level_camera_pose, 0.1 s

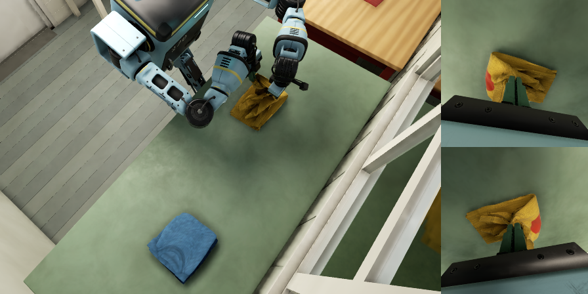R 104 1055 733, 21 98 -5, 61 -9 79, 3. L 203 1055 650, 1 99 11, -61 9 -79, 2. Base. Camera 1180, -3 93 37, 100 3 0
R526764433521598495561491579003 L551764412501599511439509421002 B500500500

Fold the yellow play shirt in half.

R526764433521598494561491579003 L551764413501599511439509421000 B500480500
